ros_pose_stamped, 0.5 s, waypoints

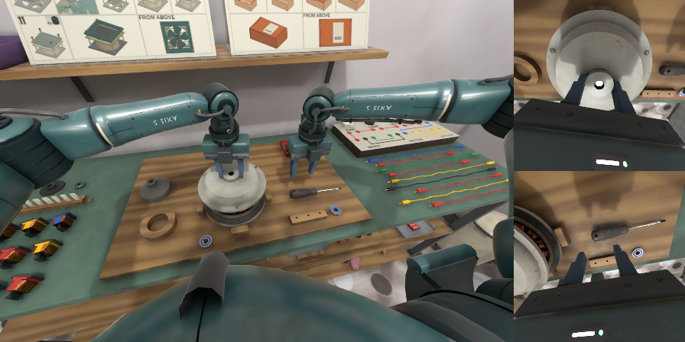R 446 -235 146, 0 0 -100, 0 -100 0, 50. L 467 -21 163, 0 0 -100, -20 -98 0, 47. Base. Camera 109 -18 516, 70 -16 -70, -22 -98 0
right_pose: {position: {x: 0.4463, y: -0.2352, z: 0.1465}, orientation: {x: -1.000, y: -0.001, z: 0.000, w: 0.000}}
right_gripper: {position: 0.0498}
left_pose: {position: {x: 0.4666, y: -0.0211, z: 0.1634}, orientation: {x: 0.995, y: -0.103, z: 0.000, w: 0.002}}
left_gripper: {position: 0.0468}
base: {forward: 0.0000, left: 0.0000, turn_left: 0.000}

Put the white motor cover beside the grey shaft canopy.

right_pose: {position: {x: 0.4461, y: -0.2351, z: 0.1466}, orientation: {x: -1.000, y: -0.001, z: -0.001, w: 0.000}}
left_pose: {position: {x: 0.4743, y: -0.0017, z: 0.2202}, orientation: {x: 0.995, y: -0.099, z: 0.000, w: 0.001}}
left_gripper: {position: 0.0369}
